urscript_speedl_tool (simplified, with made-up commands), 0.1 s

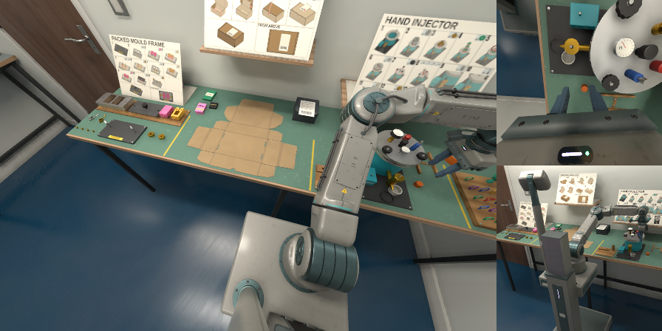R 653 489 297, -1 100 0, 11 1 99, 38. Base. Camera 635, 0 85 53, 100 0 0

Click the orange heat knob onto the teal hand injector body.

speedl(in_tool([-0.021, 0.015, 0.005, 0.01, 0.02, 0.14]), a=5)
rq_move(166)
set_base([0.000, 0.000, 0.00])
